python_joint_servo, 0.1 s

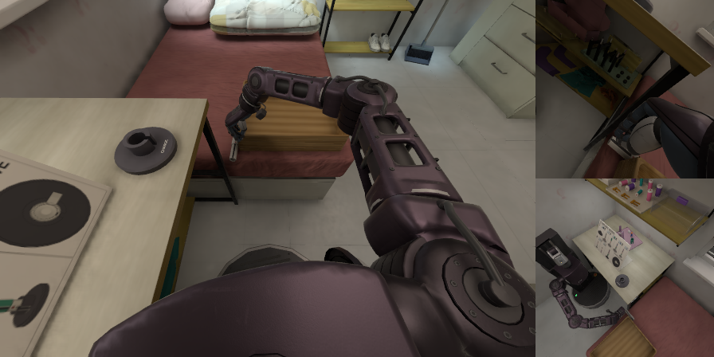R joints 83 23 -94 68 112 -58 -40, 550 -7 626, -12 -5 -99, 20 98 -8, 0, tips 12 37 103, 19 43 105, 3 41 105, -10 42 102, -23 44 92. Torso joints 382. Base. Camera 116 -15 1086, 49 -10 -87, -20 -98 0
arm.servo_j([1.441, 0.408, -1.642, 1.196, 1.946, -1.008, -0.699])
arm.gripper.move(0.000)
arm.move_thumb(0.012, 0.037, 0.103)
arm.move_index(0.019, 0.043, 0.105)
arm.move_middle(0.003, 0.041, 0.105)
arm.move_ring(-0.010, 0.042, 0.102)
arm.move_little(-0.023, 0.044, 0.092)
torso.move(0.382)
base.move(0.000, 0.000, 0.000)

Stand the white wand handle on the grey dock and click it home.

arm.servo_j([1.450, 0.414, -1.635, 1.206, 1.945, -1.019, -0.689])
arm.move_thumb(0.011, 0.038, 0.102)
arm.move_index(0.018, 0.041, 0.105)
arm.move_middle(0.004, 0.040, 0.105)
arm.move_ring(-0.010, 0.043, 0.102)
arm.move_little(-0.023, 0.045, 0.092)
torso.move(0.360)
